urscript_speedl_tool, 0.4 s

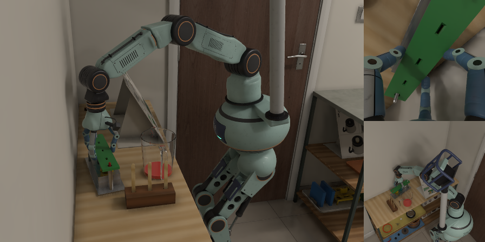R -260 600 1082, 0 100 0, -92 0 -40, 67, tips 0 -43 150, 34 23 147, -34 23 147. Base. Camera 697, 1 41 91, 100 -3 0

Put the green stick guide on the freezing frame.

speedl(in_tool([0.000, 0.000, 0.000, 0.00, 0.00, 0.00]), a=5)
rq_move(86)
set_thumb([0.000, -0.037, -0.007])
set_index([0.041, 0.018, 0.000])
set_middle([-0.042, 0.018, 0.000])
set_base([0.000, 0.000, 0.000])
